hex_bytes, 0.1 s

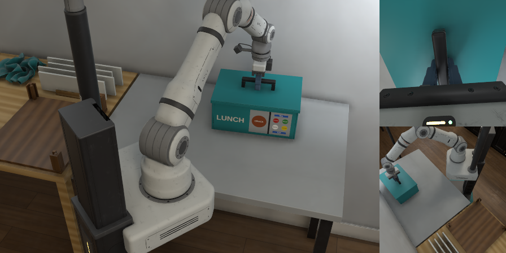R 248 1022 1557, 0 100 0, 21 0 98, 18. Base. Camera 1177, -1 62 79, 100 1 0

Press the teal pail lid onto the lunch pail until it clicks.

7FA8047B3800800800EBB800800800
